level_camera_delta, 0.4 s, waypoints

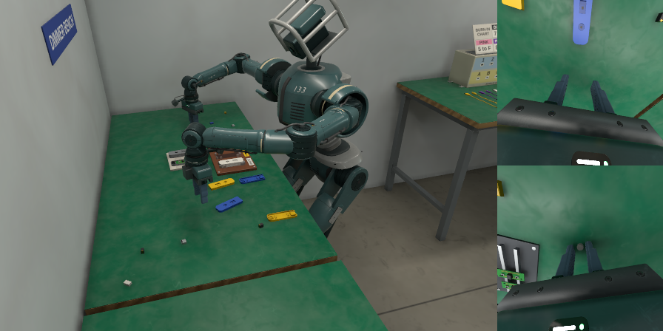R -283 740 1684, 0 100 1, -70 0 71, 22. L -165 668 972, 0 100 0, 48 0 -88, 43. Base. Camera 1560, -1 50 87, 100 2 0

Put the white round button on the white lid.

R500503500500501500499 L500500500500501501500 B500500500
